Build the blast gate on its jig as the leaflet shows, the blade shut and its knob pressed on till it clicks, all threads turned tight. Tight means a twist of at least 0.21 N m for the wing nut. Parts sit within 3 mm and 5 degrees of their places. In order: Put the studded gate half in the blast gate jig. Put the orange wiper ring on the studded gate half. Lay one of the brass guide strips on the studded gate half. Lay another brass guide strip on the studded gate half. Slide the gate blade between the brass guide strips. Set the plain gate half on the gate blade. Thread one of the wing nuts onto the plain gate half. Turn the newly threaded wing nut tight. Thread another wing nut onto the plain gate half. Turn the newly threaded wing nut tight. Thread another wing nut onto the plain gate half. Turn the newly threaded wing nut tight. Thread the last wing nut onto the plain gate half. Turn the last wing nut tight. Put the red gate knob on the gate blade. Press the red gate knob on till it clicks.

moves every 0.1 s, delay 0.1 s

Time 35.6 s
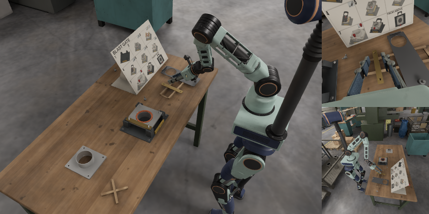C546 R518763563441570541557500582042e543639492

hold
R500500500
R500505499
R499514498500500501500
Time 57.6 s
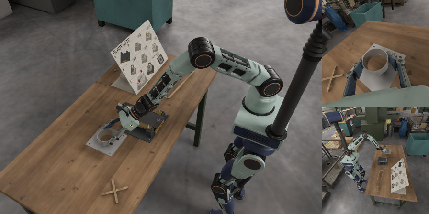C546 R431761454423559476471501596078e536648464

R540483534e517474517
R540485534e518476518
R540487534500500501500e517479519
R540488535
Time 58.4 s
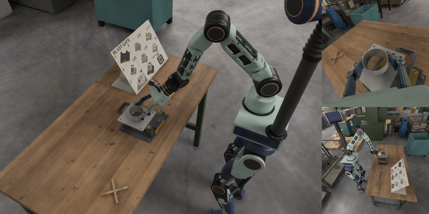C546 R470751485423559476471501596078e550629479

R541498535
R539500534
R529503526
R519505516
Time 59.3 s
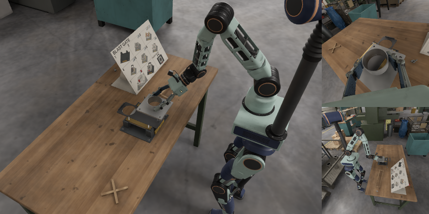C546 R490752501423559476471501596078e554627492

R491499496
R481500492
R473501487
R469501487
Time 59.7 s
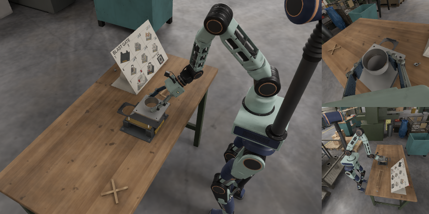C546 R485752499423559476471501596078e553628490

R476506489
R488512494
R495513498
R499511500
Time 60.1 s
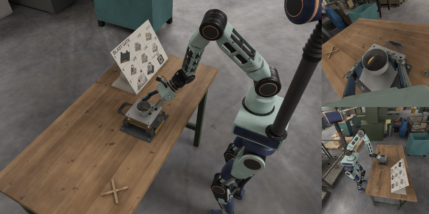C546 R476755495423558476471501596078e548631487

R501510501
R501510500
R500510499
R500508500
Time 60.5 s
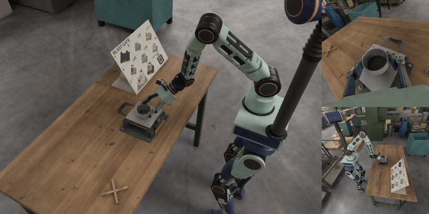C546 R475761495423559476471501596078e544636488

hold
hold
R501500500
hold
R500501500501500500518
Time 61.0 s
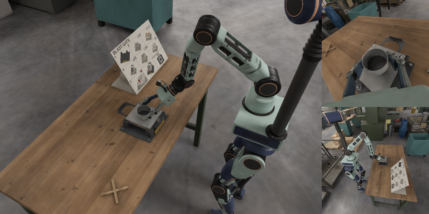C546 R475763495423558476471501596078e543638488

hold
hold
hold
R501499500
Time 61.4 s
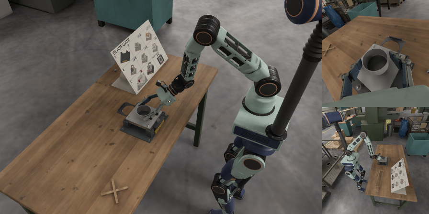C546 R475763495423558476471501596096e543638488

R500492500
R500485500
R501478500
R500473500
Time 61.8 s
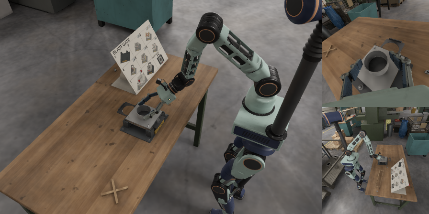C546 R475760495423559476471501596096e545635487

R500475500
R500483500
R500491500
hold
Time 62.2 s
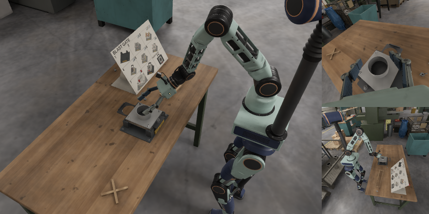C546 R475749495423559476471500596096e552627486

hold
hold
R499500503502497499496
R499499507504493498490
R500498512506490496500
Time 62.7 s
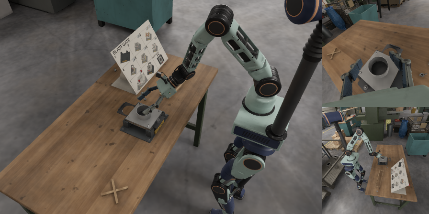C546 R475749496423559475469500595095e553627486

R500498515508488495494
R500498516510486495500
R499498516510485495492
R499498517510486495500
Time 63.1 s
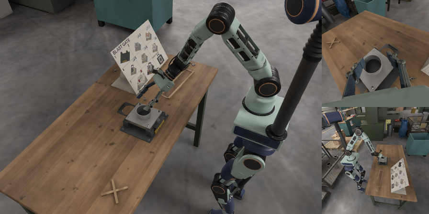C546 R475748501433567469452492587080e554626489

R500499517510486495492
R500498516510486495500
R499498516510485495493
R499500516509486495500
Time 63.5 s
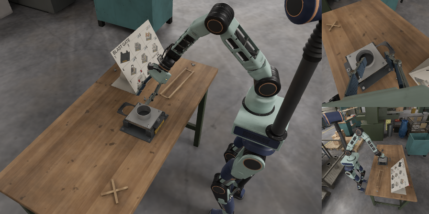C546 R475748509445577466433484573066e553627490

R500501516509486495495
R500504516510486494500
R499507516510486494497
R499511516510485495500
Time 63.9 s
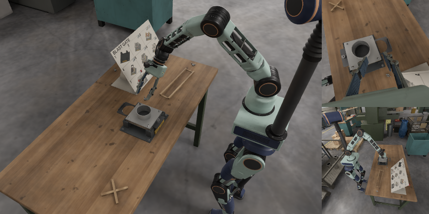C546 R475748516460585467418482554056e549631490

R500513516510485495497
R500514517510486495500
R499514516510486495497
R499514516510486495500
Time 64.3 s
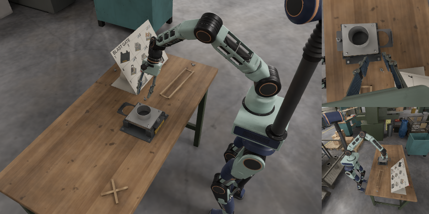C546 R475753523474593472406483531049e543638490

R499513516509486495497
R499513517510485495500
R499514517510486496497
R499514516510486496500
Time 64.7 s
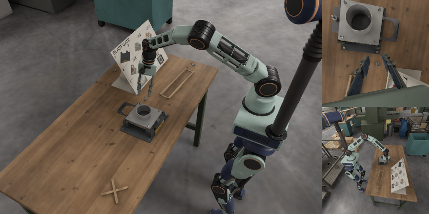C546 R475759531487597482401488507043e538645490

R499513517510486495497
R499512516509486495500
R500511513508488496500
R500508510506491497500
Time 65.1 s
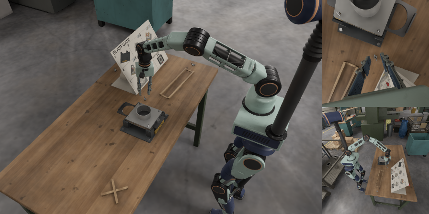C546 R475765538497600493401496484037e533653489

R500505506504495498500
R499502503502498500500
R500501501
hold
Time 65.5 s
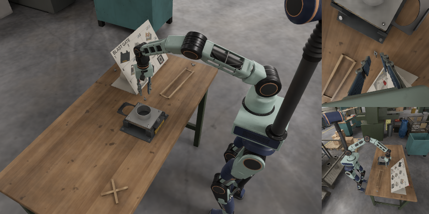C546 R475767541501600499403500475037e532656489

hold
R500507499
R500514499501500500500
R500518499
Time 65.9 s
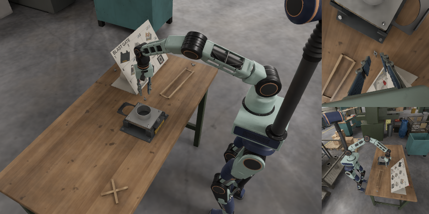C546 R475768541500600499403500475037e532656489

R499516499
R500515500
R500513500
R500508500
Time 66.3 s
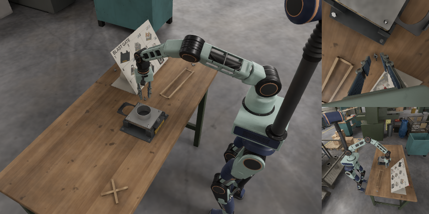C546 R475776541501600500403501475037e530660489

hold
hold
R500500500500500500463
hold
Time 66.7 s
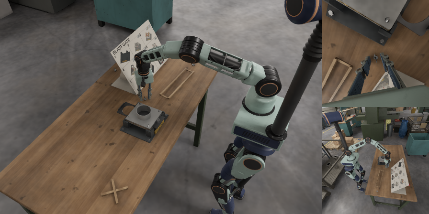C546 R475778541500600500403500475037e530661489

hold
hold
hold
hold
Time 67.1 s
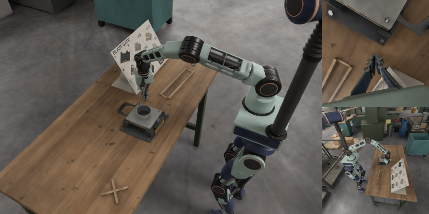C546 R475778541500600500403500475003e530661489

hold
hold
hold
hold
R500487497
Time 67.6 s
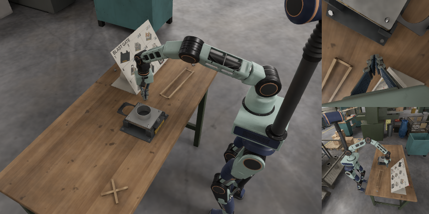C546 R475778541500600500403500475002e530661489

R501474492
R503467479500498500500
R504465466500495499500
R505464460500494499500
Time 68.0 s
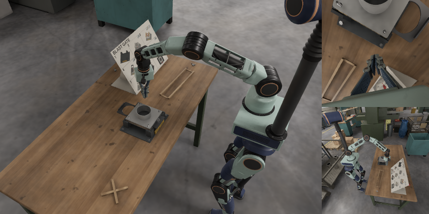C546 R476767534500600500404500473002e532654485

R505465459500495499500
R506467457500495499500
R506470454499494499500e518477471
R506480451499493499500
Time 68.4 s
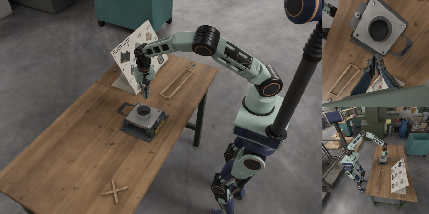C546 R477753518500600501406500466002e540640472

R506489448500493499500
R506496446500494499500
R506499445499493500500
R506505449499493500500
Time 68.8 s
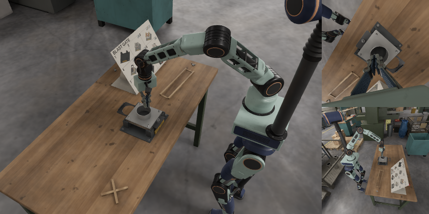C546 R480747492500600501411501455002e548633460

R505510454500494500500
R503516468500496499500
R501518484
R500512496
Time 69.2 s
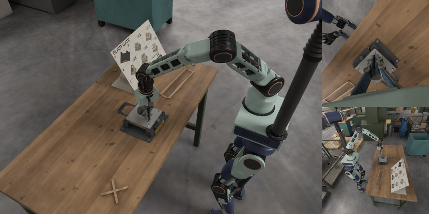C546 R482751476501600501414501449002e551632452

R500504499
hold
R500500500
R500501501
R502506503
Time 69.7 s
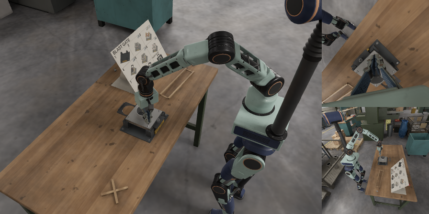C546 R482754475501600500414501448002e550633451

R503511504
R502512503499500500500
R500511501
R499510501
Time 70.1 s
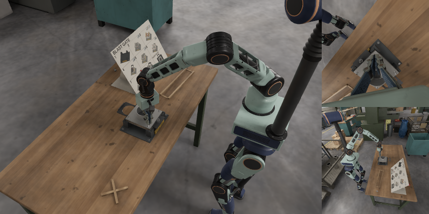C546 R483758476501600500414501448002e549635452

R500511500
hold
hold
R501505501500523500500
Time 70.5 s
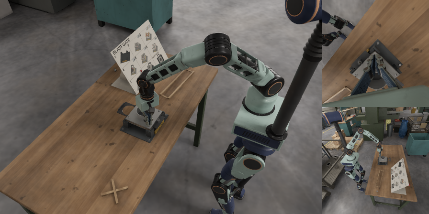C546 R482760476500600499414500448002e547636452

R501505501500546500500
R501505501500554499500e499513479
R502505502499555499500e498515478
R502505501499557499500e498515480
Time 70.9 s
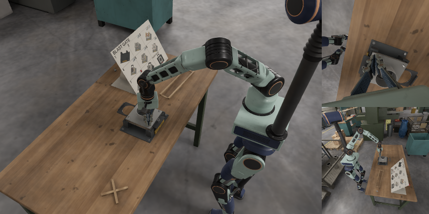C546 R482760476499600500401499489002e548638447

R502505501500556499500
R503505501500557499500
R503505501499556499500
R503505501499556499500
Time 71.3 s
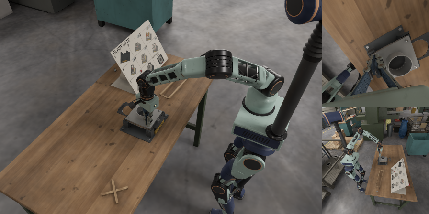C546 R482760476499600500433499574002e548644439

R503505500499556499500
R504505500500555498500
R504505500500549498537
R504505499500510499500e499508494
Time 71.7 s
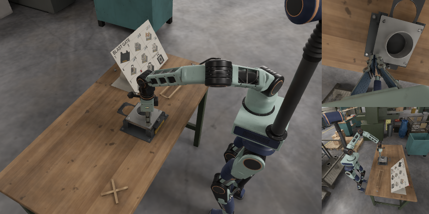C546 R482760477499600500511500599002e547649433

R503505499500468499500
R501503500501449499500
R500503500501445499500
R499500500501445500500
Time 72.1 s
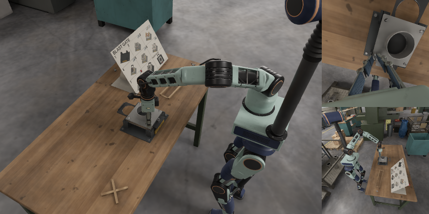C546 R483761476500600500495500600029e547648434

R499498500500445501500
R500499500500445500500
R500499500500446500500
R499499500500446500500e500490515
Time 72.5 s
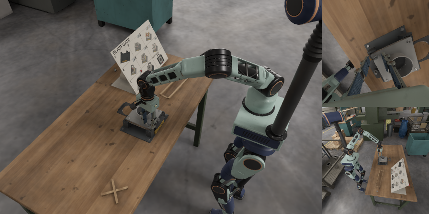C546 R483761476501600500416500554043e547642442

R500499501501445500460
R500500500501445501460
R500500500500453500460
R500500500500491500500
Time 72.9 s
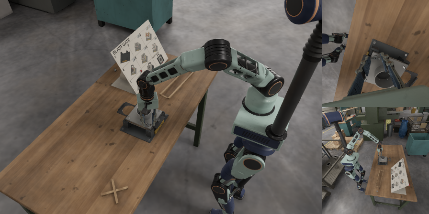C546 R483761476500600500403500475032e547638449

R501500500499533500500
R502500499499552500500
R502500499499556499500
R501500499499556499500e500513478
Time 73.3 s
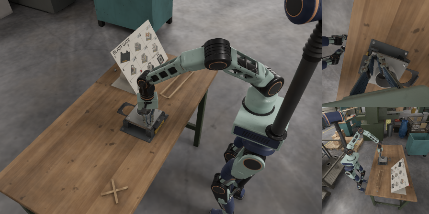C546 R482761477500600500400500500013e547639447

R501500499500556499500
R501500499500556499500
R501500499500556500500
R501500499500555500500
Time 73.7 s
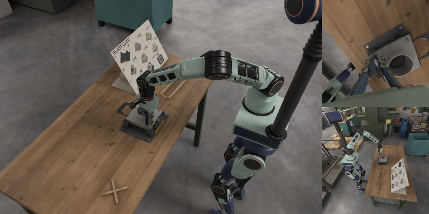C546 R482761477500600500434500575013e547644439

R501500499499555499500
R501501499499556499500
R501501499500552500500e500516485
R501501499500532500500
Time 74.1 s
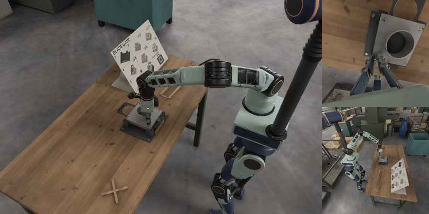C546 R482761477500600500511500599013e547650433

hold
hold
R501501500500500499500
hold
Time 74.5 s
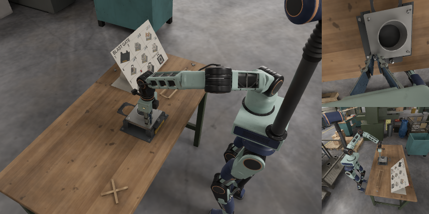C546 R482761476500600500539500592013e547652430

hold
R501500500500477500530
R501500500500453500500
R500500500500445500500
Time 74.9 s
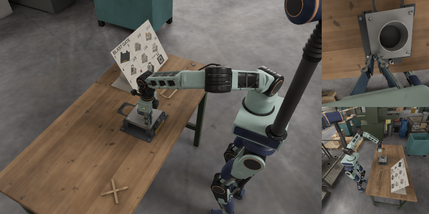C546 R482761476500600500526500596015e547651431

R499500501501445500500e499488513
R499499501501444500500
R500499500500446500500
R500500500500445500500
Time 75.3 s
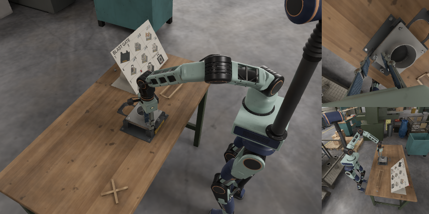C546 R483761477501600500455500589043e547645437

R500500500500445501500
R499499500500446501500e501490515
R500499501501444500460
R500500501501445500460
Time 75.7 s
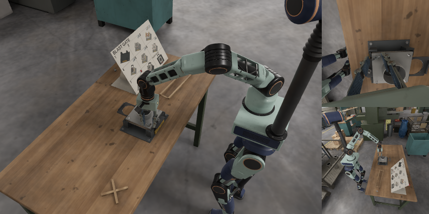C546 R483761476500600500401500516043e547640445

R500500500500452500460
R500500500500492500463
R501500500500533499500
R501500500499552499500
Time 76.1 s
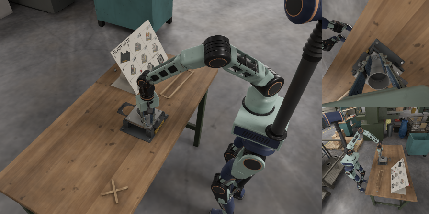C546 R482761476500600500407500463029e547637450

R502500500499556500500
R502500499500556500500
R501500499500555499500e500514479
R501500499499555499500
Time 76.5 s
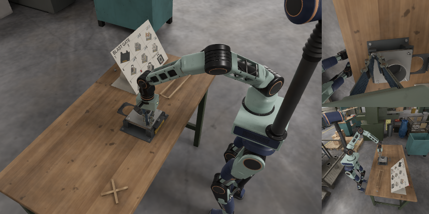C546 R482761477500600500409500542013e547641443

R501500499500556500500
R501501499500555500500
R501502499499555499500
R501502499499555499500
